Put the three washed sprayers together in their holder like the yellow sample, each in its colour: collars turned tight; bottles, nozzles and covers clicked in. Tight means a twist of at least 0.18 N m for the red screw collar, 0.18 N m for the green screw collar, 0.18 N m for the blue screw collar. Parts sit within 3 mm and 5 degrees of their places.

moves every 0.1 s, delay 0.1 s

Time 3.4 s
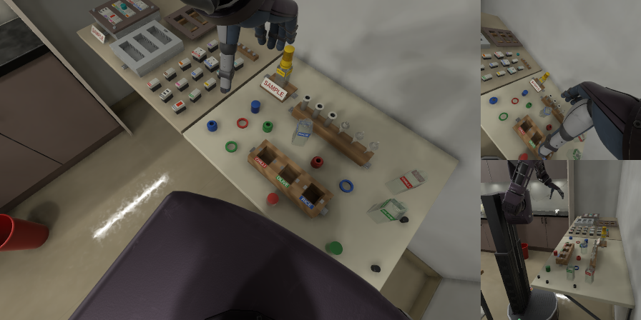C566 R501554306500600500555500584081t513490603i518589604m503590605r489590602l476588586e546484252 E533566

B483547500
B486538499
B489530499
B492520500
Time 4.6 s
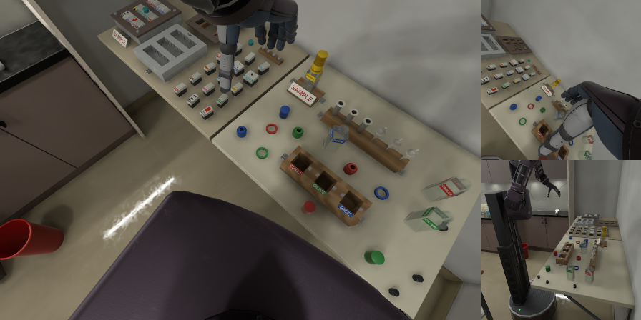C566 R501554306500600500555500584081t513490603i518589604m503590605r489590602l476588586e542484253 E533566

E451492
E417486
E388481
E371478
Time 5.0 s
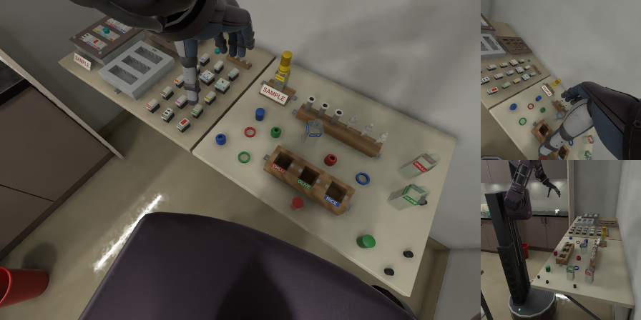C564 R485554304500600500535500594081t513490603i518589604m503590605r489590602l476588586e536485262 E520564

E369478
E383480
E411485
E447491
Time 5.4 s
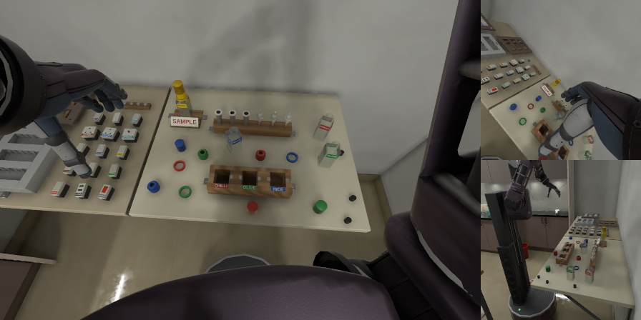C559 R450556286500600500482500598081t513490603i518589604m503590605r489590602l476588586e516486276 E489559

hold
hold
hold
hold
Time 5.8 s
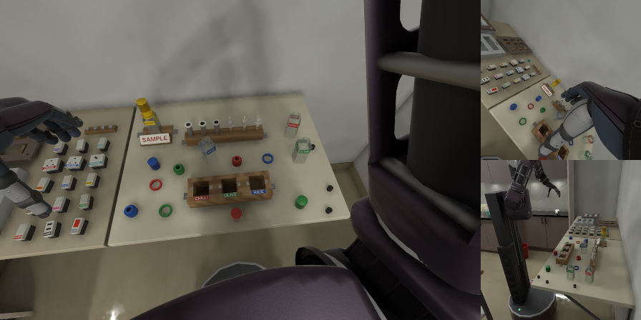C557 R443556279500600500469500595081t513490603i518589604m503590605r489590602l476588586e510487278 E481558

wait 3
Rr500498500
Ri501500500m501500500r500479500l501492504
Ri502500500r501454487l503466504
Rm502500500r502450465l506447486
Rr502467454l505456465
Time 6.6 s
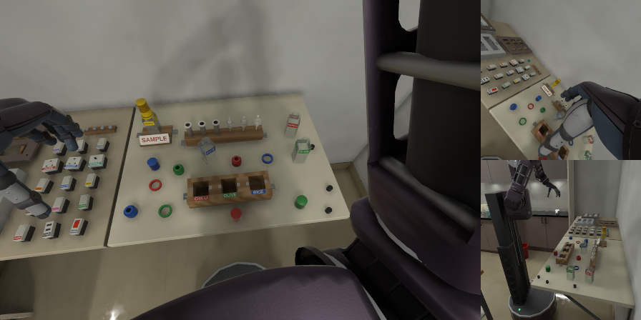C557 R443556279500600500469500595081t513490603i519589604m504590605r490556597l478566592e510487278 E481558

Rr501489469l502478463
Rr501498486l500497478
Rr500500496l500500491
R500498502t500506501i500492501m500493500l501501496
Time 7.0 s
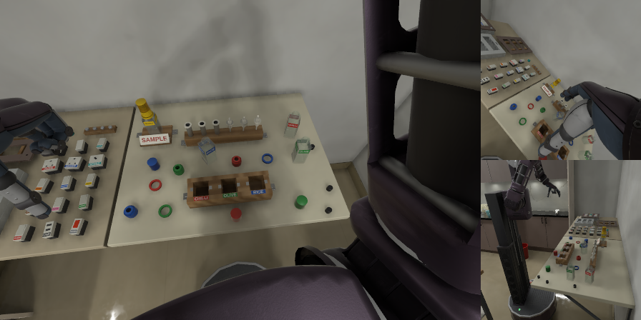C557 R443556279500600500469500595081t513489603i520589604m505590605r492534558l482532553e510487278 E481558

R503491509500499500500t500512501m500488500e508503513
R506488518500497500500t500508501m500488500e514507525
R510503531500496500500t500505500i500495500m500495500
R514523541500495500500t500502500i500499500
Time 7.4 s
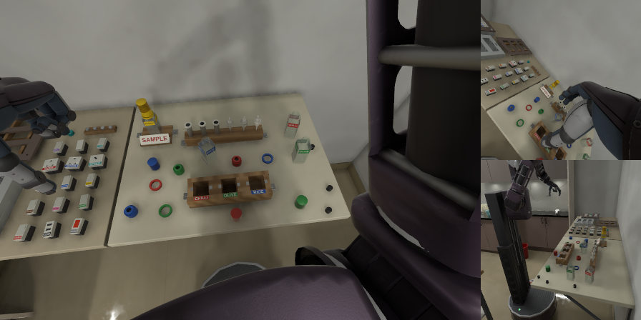C557 R445554286500600500466500594067t513499605i520580605m505578605r492534556l482533550e515489287 E481558

R515536544500495500500t500517501i500492501m500494500r500500498l500500499
R514539543500495500500t500502500i500499500m500499500r500499500
R514539542500495500500t501517499i500491500m500491499r500500499l500500499
R514539542501495500500t500494499i500501499m500502500r500500501l500499500
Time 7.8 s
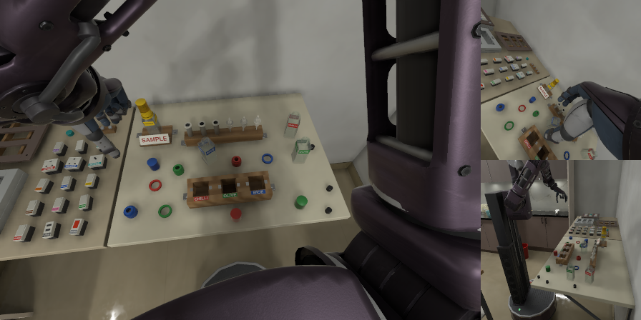C557 R451567301500600499460501592056t513507605i520576606m505575605r492534555l482533550e520495296 E481558

R514539543501495500500e515524527
R514539543501495500500l500500501
R514538542500495500500
R514538542500495500500t500498500
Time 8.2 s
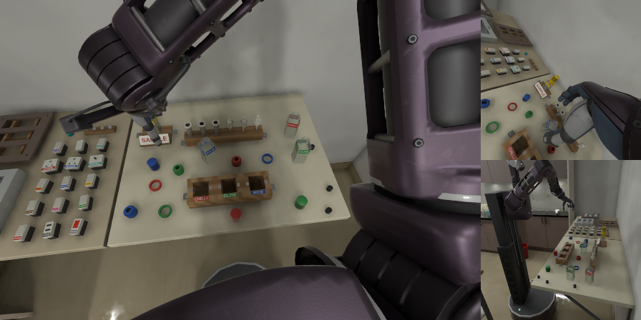C557 R458585321500600500453500588061t513503604i520576605m505576605r492534556l482533550e528508311 E481558

R514538542501495500500
R514539542501495500500
R513540540501495500500e517540520
R512542538500495500500e520548520
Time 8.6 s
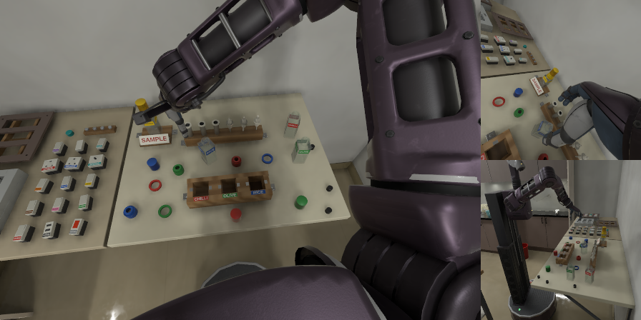C557 R463599336500600500447500585062t513502604i520576605m505576605r492534556l482533550e533518317 E481558

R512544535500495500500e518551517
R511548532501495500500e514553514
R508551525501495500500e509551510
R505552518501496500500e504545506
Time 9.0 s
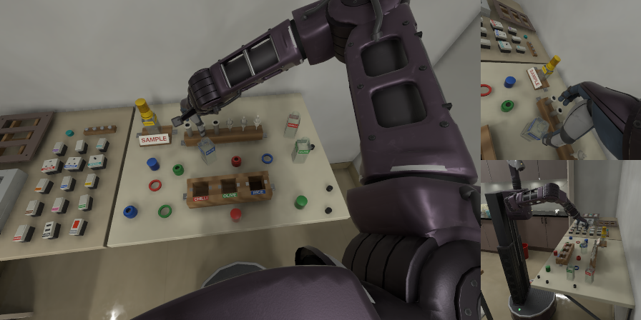C557 R468618350501600500441501581062t513502604i520576605m505576605r492534556l482533550e540538324 E481558

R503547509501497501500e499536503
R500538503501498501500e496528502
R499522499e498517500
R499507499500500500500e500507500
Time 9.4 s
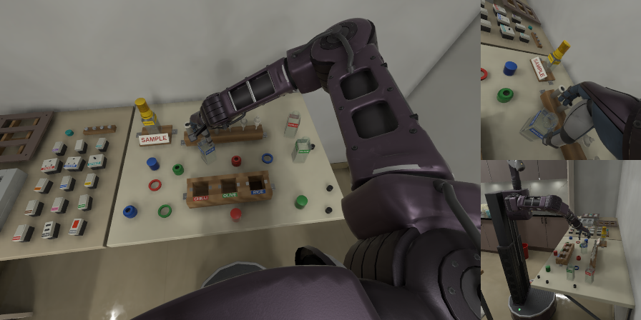C557 R469635354500600500438500578062t513502604i520576605m505576605r492534556l482533550e540553326 E481558

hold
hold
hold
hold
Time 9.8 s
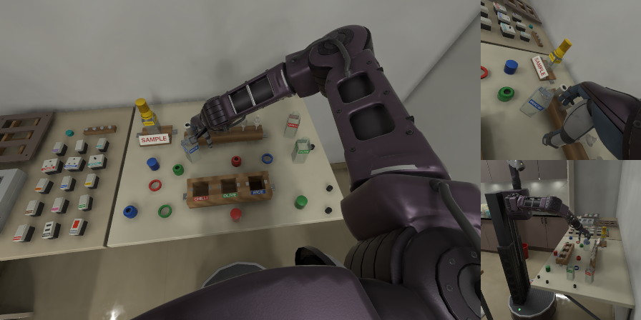C557 R469636354500600500438500578062t513502604i520576605m505576605r492534556l482533550e540555326 E481558

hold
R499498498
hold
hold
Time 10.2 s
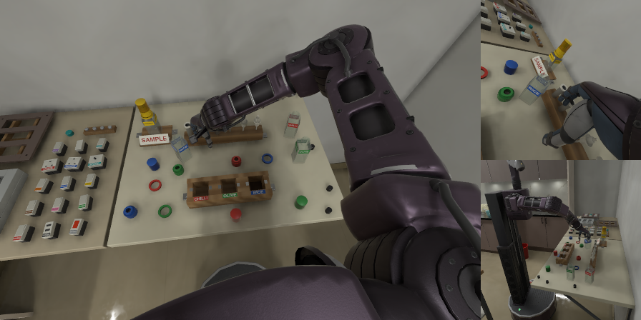C557 R469636354500600500438500578062t513502604i520576605m505576605r492534556l482533550e540555326 E481558

hold
R494486500500499500500
R487474500500498500500
R472471502500497500500
R458479503500496500500
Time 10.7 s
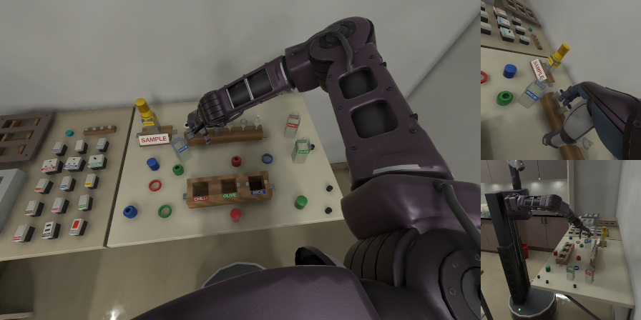C557 R466629354500600500436500577062t513502604i520576605m505576605r492534556l482533550e536549326 E481558

R450494505500496500500
R452509504500497500500
R468523502500498500500
R486529501
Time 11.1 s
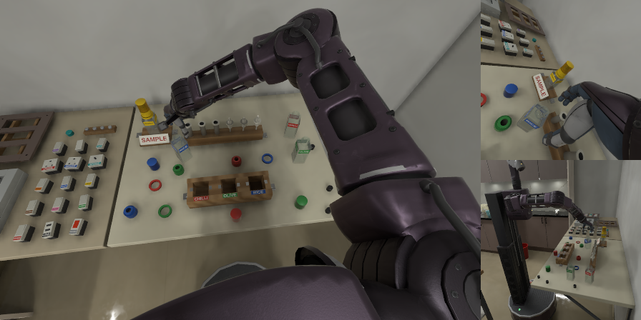C557 R450628357500600499433501574062t513502604i520576605m505576605r492534556l482533550e523550325 E481558

R498522500501499500500e502534500
hold
hold
hold
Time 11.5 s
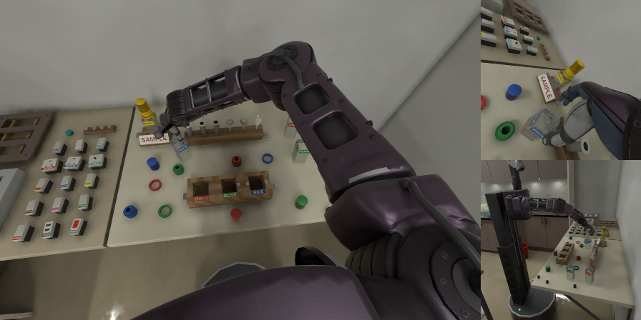C557 R446635357500600500432501573062t513502604i520576605m505576605r492534556l482533550e520560324 E481558

R499500498
R499507498t500505500i500494500m500495500
R500520498
R500528498t500505500i500494500m500495500
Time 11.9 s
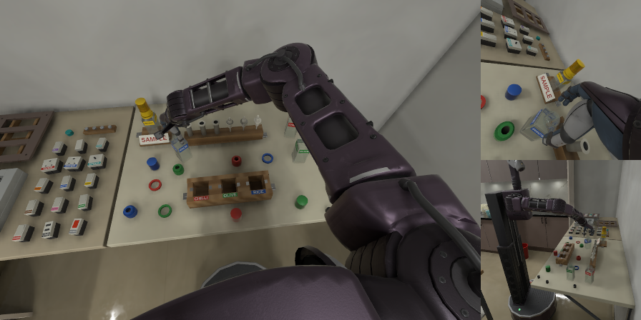C557 R446636357500600500432500573060t513503604i520575605m505576605r492534556l482533550e520561324 E481558

R500526498t500505500i500494500m500495500
R500517499t500505500i500494500m500495500
R500507499m500495500
Rt500504500i500501500m500495500
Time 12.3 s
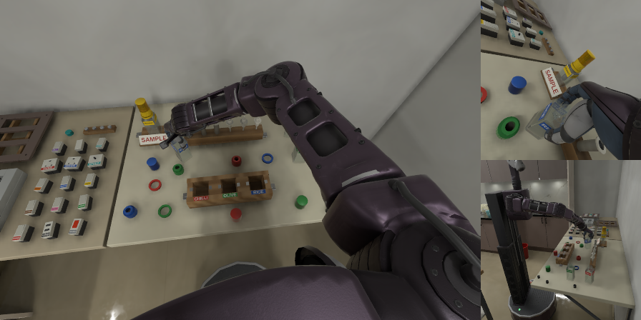C557 R446646357500600500432500573047t513509605i520567605m505569605r492534556l482533550e518568323 E481558

Rt500504500m500495500
Rt500504500m500499500
Rt500512498i500493499m500494498r500500499l500500499
Rt501525494i499486498m500487496r500500497l501500498
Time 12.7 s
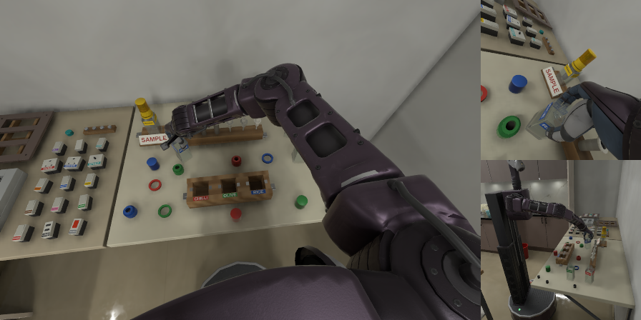C557 R446646357500600500432500573043t513512605i520568605m505566606r492534556l482533550e518568323 E481558

Rt503534489i499481496m499481493
Ri499483497l501500498
Rt503531490m499482494r500500498l501500498
Rt502525494i499487498m500485496r500500498
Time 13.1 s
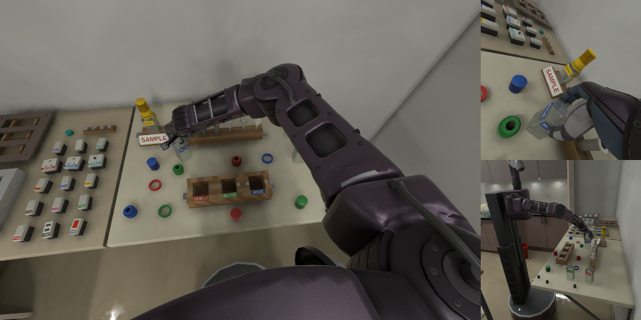C557 R446646357500600500432500573038t513514604i520565605m505565605r492534553l482533548e518568323 E481558

R500497499r500500498l500500498
R504485497500503500500r500500498l500500498
R511474493500506500500r500500498
R526472485500509500500
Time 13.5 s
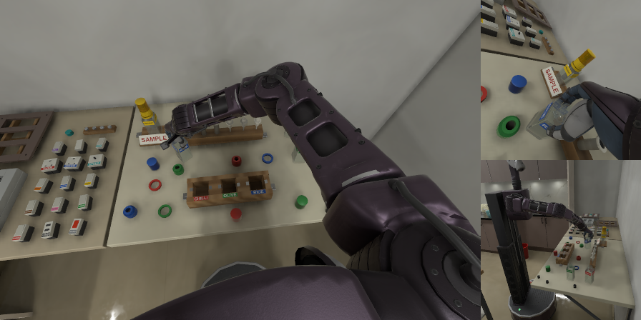C557 R447644357500600500433500574039t513514605i520565605m506565605r492534551l482533546e520567323 E481558

R541478477500512500500t503528492r500500498l500501498
R551482473500513500500t503531490i498485497m499484495
R553486472500514500500t503534488i498483496m499482494r500501498
R552487472500514500500t503536487i498482496m499481493l500501499
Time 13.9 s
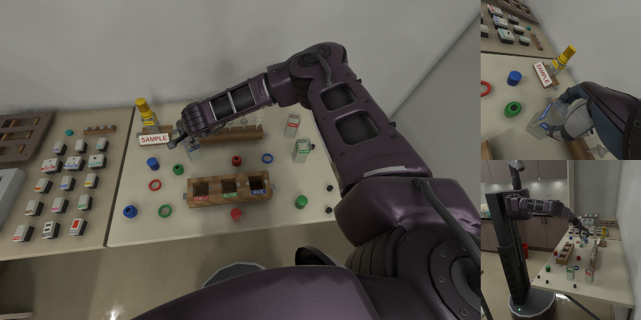C557 R461635349500600500445500583038t513514605i520565605m505564605r492534549l482534544e535560326 E481558

R552488472500514500500
R552488472500514499500t503535488r500501499
R553488472499514499500
R553487471499514499500
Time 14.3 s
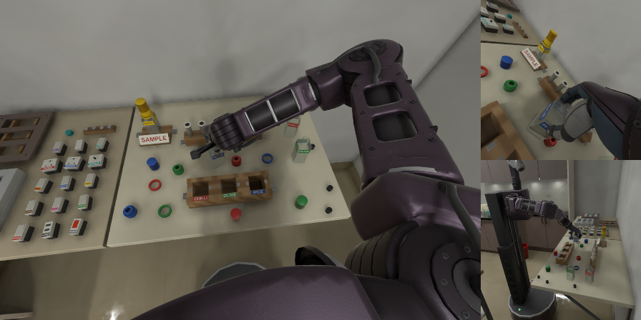C557 R482630338499600501462499593038t513514604i519565605m505564605r492535548l482535543e554558323 E481558

R553488471499513499500
R551493472500513499500e541497482
R546499475500513499500e532495484
R530512483500509499500e515499492
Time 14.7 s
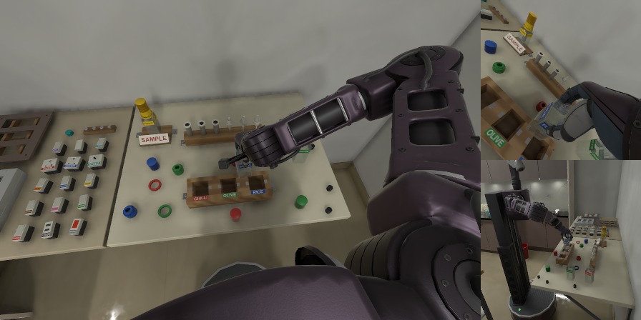C557 R503626327499600501480499598038t513514605i519565605m505564605r492535547l482535543e570558317 E481558

R514522491499505499500e503507498
R503518497499502499500
hold
hold
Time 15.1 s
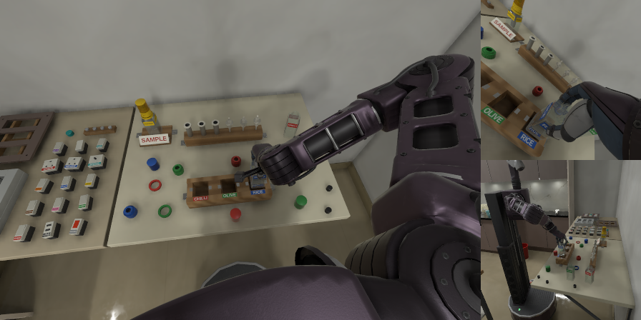C557 R511632323500600500489500599038t513514605i519565605m505564605r492535547l482535543e574560315 E481558

hold
hold
Re493490504
Re486481508
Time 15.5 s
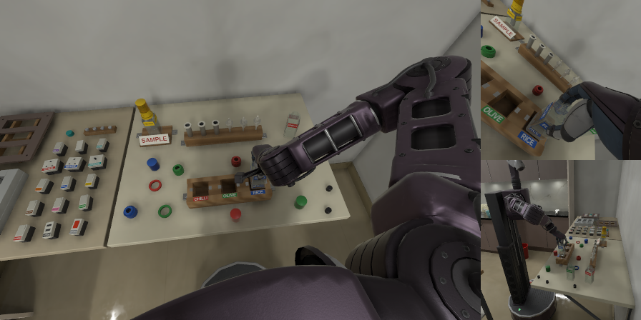C557 R511633323500600500489500599038t513514605i519565605m505564605r492535547l482535543e574560315 E481558

hold
Re479474509
Re474470510
R499502501e478478508
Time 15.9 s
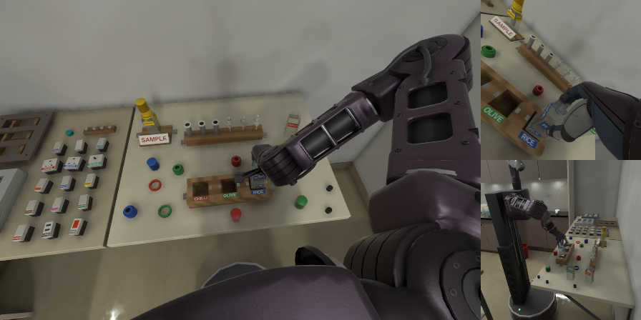C557 R511632323500600500489500599038t513514605i519565605m505564605r492535547l482535543e568552318 E481558

R498507500500499500500
R498516500
R499525499
R499524499
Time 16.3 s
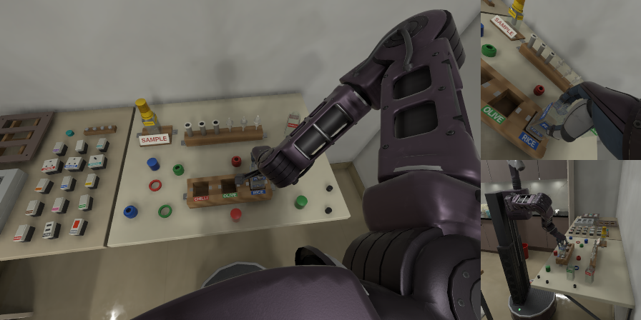C557 R511637323500600500488500599038t513514605i519565605m505564605r492535547l482535543e561551321 E481558

R498517499499500499500
R498508499
hold
hold
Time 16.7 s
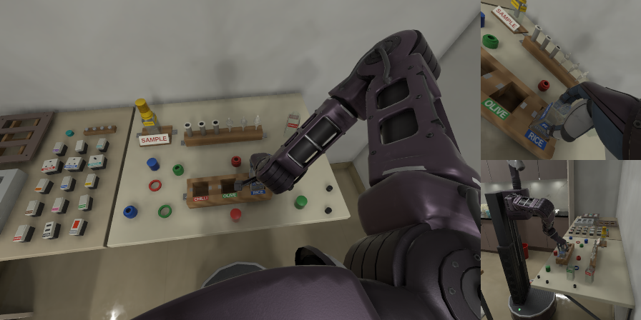C557 R511643323500600500488500599038t513514605i519565605m505564605r492535547l482535543e559555322 E481558

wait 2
Rt501522495i499489498m500488497
Rt500504500i500498500m500498500
Rt500498500i500502500m500502500
Rt500497500i500504500m500504500
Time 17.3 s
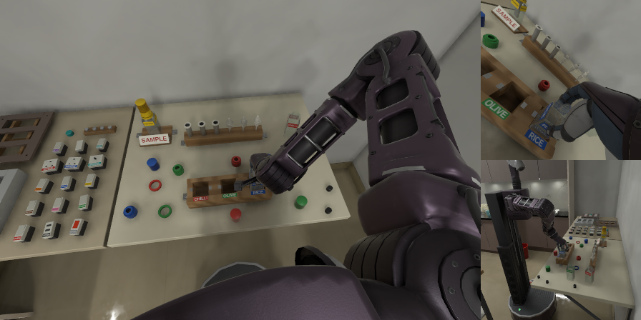C557 R511643323500600500488500599039t513513605i519565605m505565605r492535547l482535543e559555322 E481558

Rt500492499i500508500m500508500r500500501l500500501
Rt500492499i500509500m500508499l501498502
Rt500496500i500504500m500505500r500499505l500498504
R499500500i500499500m500499500r500499504l500499503
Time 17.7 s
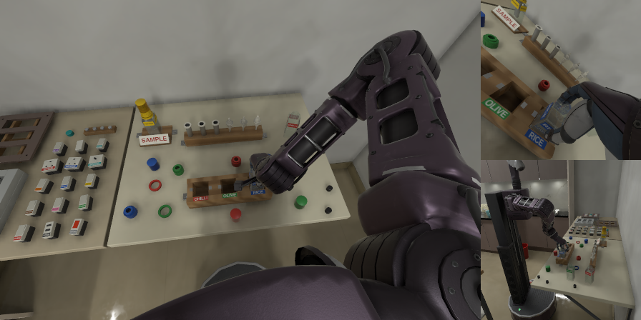C557 R511643323500600500488501599054t513506604i519573605m505572605r492535548l482534544e559555322 E481558

R499498500t500502500m500498500l500500502
R500486499501499500500r500500502l500500501e514497496
R501472499l500500501
R502460501r500500502l500500501e534488486
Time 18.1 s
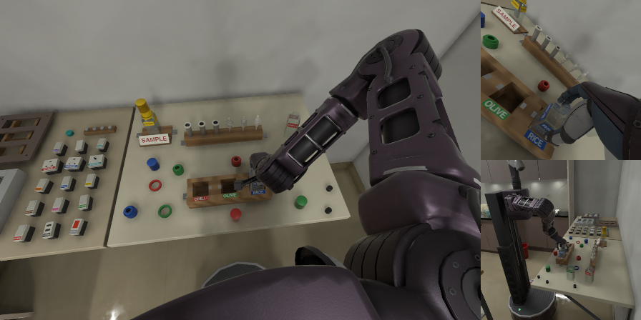C557 R511641323500600500487500599053t513506604i519572605m505572605r492534552l482533547e561554321 E481558

R503455505l500500501e538488482
R509454514r500500502l501500502
R515458524e540481474
R519464531e539490471
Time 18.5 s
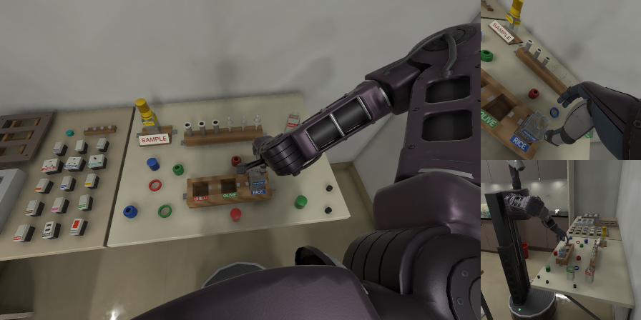C557 R513624326500600500487500599053t513507604i519572605m505572605r492534554l482533548e574548315 E481558

R520470533l500500501e534498473
R514481523
hold
R499499501500500500500
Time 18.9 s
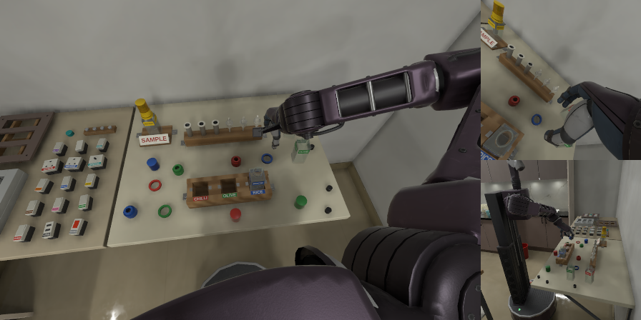C557 R520613338500600500487500599053t513507604i519572605m505572605r492534555l482533550e586545305 E481558

hold
hold
hold
R498501497498502502500
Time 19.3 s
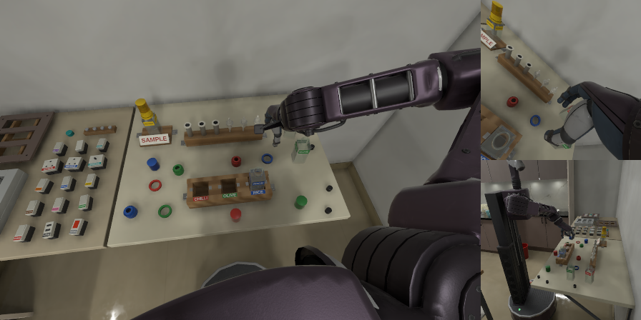C557 R520612338500600500487500599053t513507604i519572605m505572605r492534555l482533550e587545305 E481558

R496503494495504505500
R493505490491507509500
R491506486487510513500e502502497
R488506482483514516500e503500497
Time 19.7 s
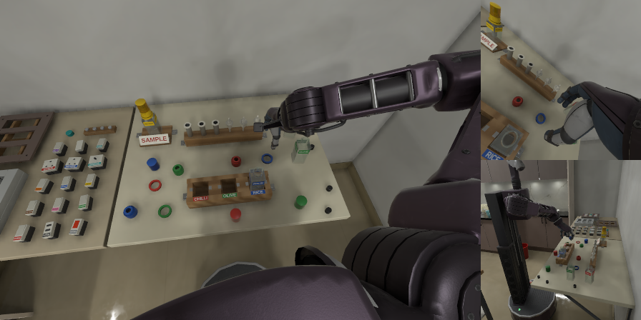C557 R519614336493600494492506600053t513507604i519572605m505572605r492534555l482533550e587546304 E481558

R485504479479518519500e505500496
R481501477475522522500e505500496
R478497477471526525500e505502495
R475492478467531528500e506502494
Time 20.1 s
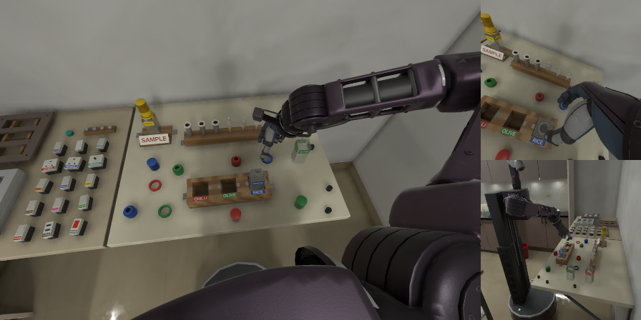C557 R512615328464589473510533594053t513507604i519572605m505572605r492534555l482533550e588546303 E481558

R473486482464536530500e507503493
R472479489460540530500e508503493
R473473498456544531500e507504493
R476469508453548531500e507503493
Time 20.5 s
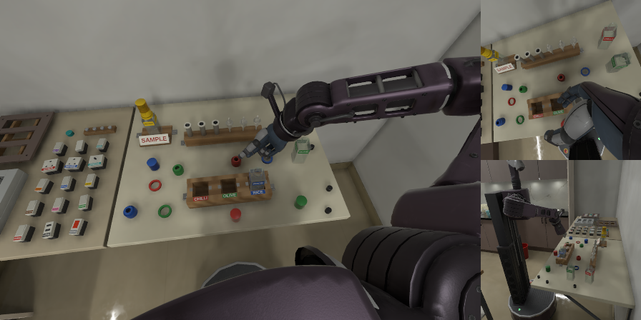C557 R500609321418548468525579556053t513507604i519572605m505572605r492534555l482533550e591547301 E481558

R482466519450551532500e507504492
R489467529448552532500e507506492
R499470539446553533500e508506491
R509475547444555534500
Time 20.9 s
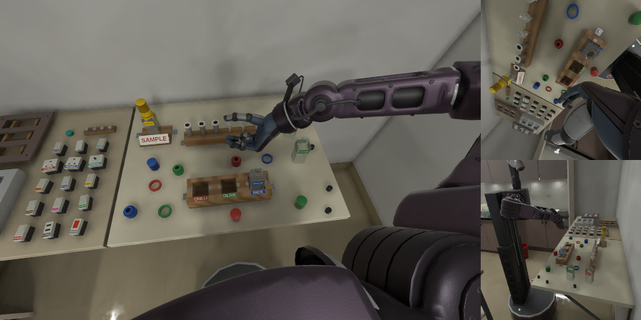C557 R492594329402499520495598481053t513507604i519572605m505572605r492534555l482533550e593548299 E481558

R520482551443556535500
R529491550444554535500
R538500547445554536500
R545509541448553536500
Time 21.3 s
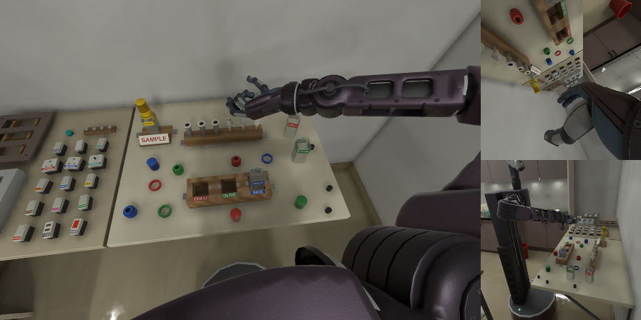C557 R504587354455509589418536455053t513507604i519572605m505572605r492534555l482533550e596549295 E481558

R549517532451553535500
R550524523454552534500
R549528514457550532500
R546529505461549530500
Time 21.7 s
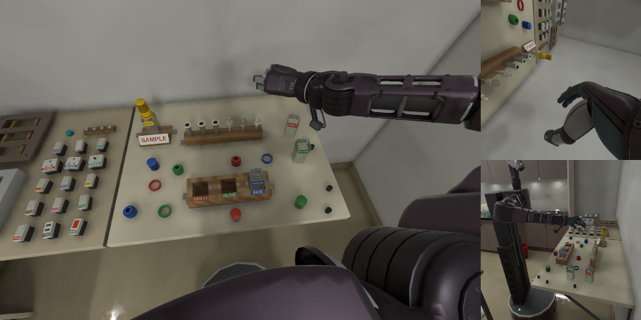C557 R523594366500554584402483511053t513507604i519572605m505572605r492534555l482533550e598551292 E481558

R542529497465546527500e503501493
R536528491470543523500
R531525487473539520500
R526522484476535516500
